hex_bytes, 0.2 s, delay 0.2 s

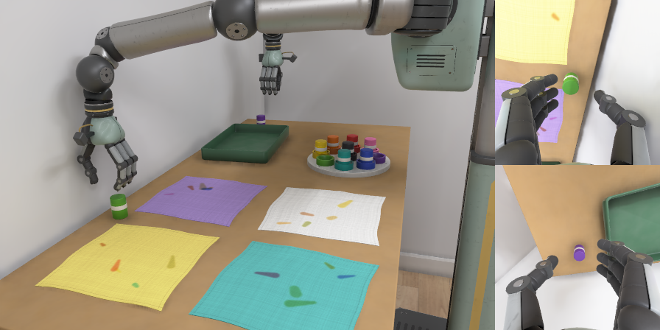R 92 281 1710, 0 100 0, -44 0 -90, 61, tips 0 -40 145, 23 39 147, 0 38 147, -23 38 147. L -330 343 934, -3 100 0, -96 -3 28, 56, tips 0 36 146, 23 -39 146, 0 -38 147, -23 -38 147. Base. Camera 443, -1 33 95, 100 4 0

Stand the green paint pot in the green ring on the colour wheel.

80080080080080080083A8008008008008008008008008008008008007FA8037FE7F87F07FD75780082C7F2800800800800800800800800800804801800
